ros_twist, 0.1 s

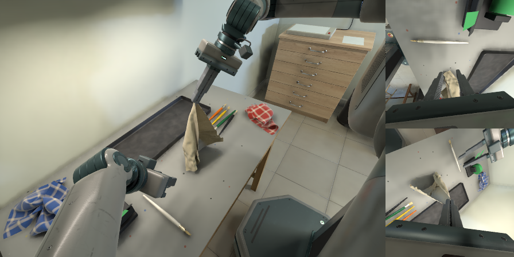R 512 130 1044, 31 42 -85, 54 66 52, 1. L 465 353 902, 14 -53 -84, 98 21 3, 41. Base. Camera 194 531 1378, 48 -56 -67, -79 -61 -5

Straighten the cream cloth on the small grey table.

right_twist: {linear: {x: -0.044, y: 0.046, z: 0.131}, angular: {x: 0.24, y: -0.05, z: 0.08}}
right_gripper: {position: 0.000}
left_twist: {linear: {x: -0.019, y: -0.022, z: 0.025}, angular: {x: -0.37, y: -0.08, z: -0.01}}
left_gripper: {position: 0.041}
cmd_vel: {linear: {x: 0.000, y: 0.000}, angular: {z: 0.00}}
